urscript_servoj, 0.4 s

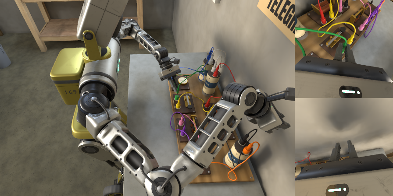R joints 77 50 -50 98 -131 78 -142, 614 -280 373, 82 -1 -58, -1 -100 0, 24. L joints 33 66 -58 127 -114 35 172, 385 123 105, 38 -66 -64, -87 -49 -1, 10. Torso joints 411. Base. Camera 209 -582 845, 1 66 -75, 100 -4 -2
servoj([1.3382, 0.8670, -0.8765, 1.7169, -2.2872, 1.3578, -2.4711]) # right
rq_move(200) # right
servoj([0.5680, 1.1584, -1.0143, 2.2183, -1.9881, 0.6099, 2.9981]) # left
rq_move(231) # left
set_torso([0.411])
set_base([0.000, 0.000, 0.0000])

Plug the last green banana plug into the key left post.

servoj([0.5624, 1.1531, -1.0182, 2.2104, -1.9947, 0.6052, 2.9938]) # left
rq_move(254) # left
